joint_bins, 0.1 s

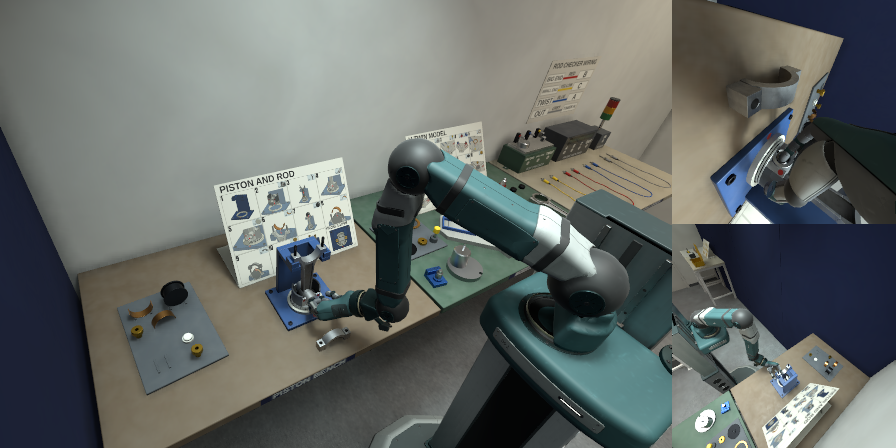R joints 59 66 125 -73 -82, 286 -441 52, -17 -88 -45, 98 -10 -18, 20, tips 15 22 124, 15 71 125, 7 43 74. Torso joints 796. Base. Camera 690 140 856, -47 -64 -61, -85 52 10

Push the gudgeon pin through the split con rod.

128 128 127 129 128 54 128 128 128 128 128 128 128 128 128 128 128 128 128
